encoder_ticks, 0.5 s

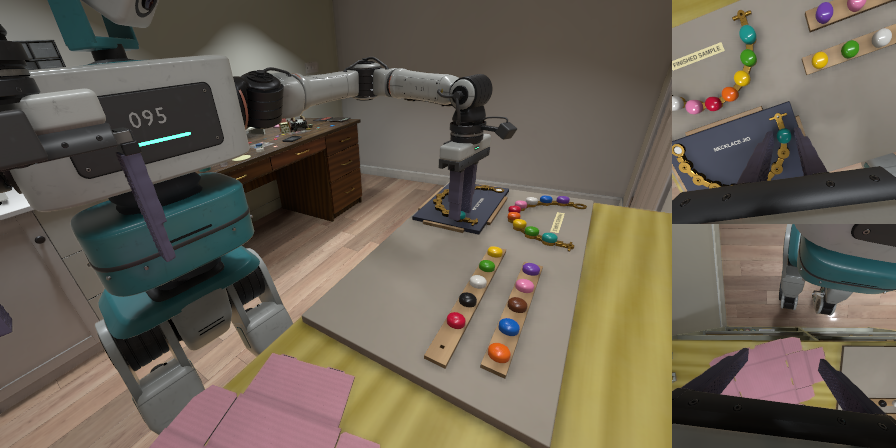R joints 108 41 -76 126 -63 102 -91, 305 -139 1054, 0 0 -100, 0 100 0, 128. L joints 67 91 -72 100 -91 85 7, 363 524 874, 0 0 -100, -5 -100 0, 38. Torso joints 334. Base. Camera 666 -126 1221, -67 58 -47, 69 71 -10
3282,2515,1180,3476,1330,3209,1014,128,2812,3083,1227,3187,1017,3016,2123,38,334,0,0,2048

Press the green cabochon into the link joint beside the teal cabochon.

3281,2515,1180,3477,1328,3209,1014,128,2840,3062,1268,3190,1021,3084,2128,38,334,0,0,2048
